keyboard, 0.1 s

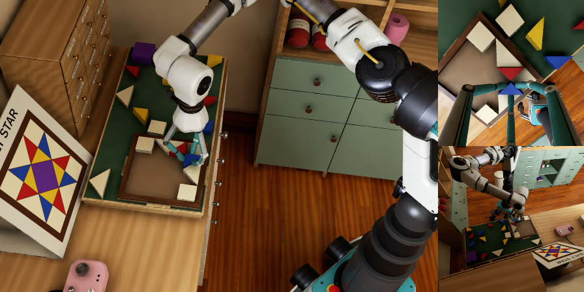R -7 1102 818, 0 100 0, 99 0 15, 23, tips 0 -17 199, 15 9 199, -16 9 199. Base. Camera 1165, 5 79 61, 100 -6 0

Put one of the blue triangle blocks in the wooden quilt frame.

> index 1 1 0
